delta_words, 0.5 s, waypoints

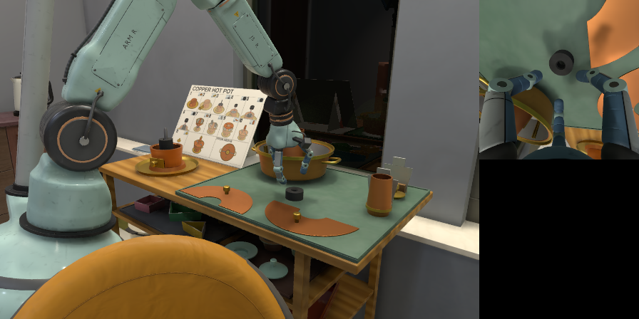R 133 308 939, 17 97 19, -98 17 1, 61, tips 0 -38 146, 33 20 146, -34 19 146. Base. Camera 389, 0 28 96, 100 1 0

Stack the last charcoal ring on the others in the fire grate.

R right 15 down 13 near 12 tipnear 1 open 1t500499500i501500500m500500500 B500500500
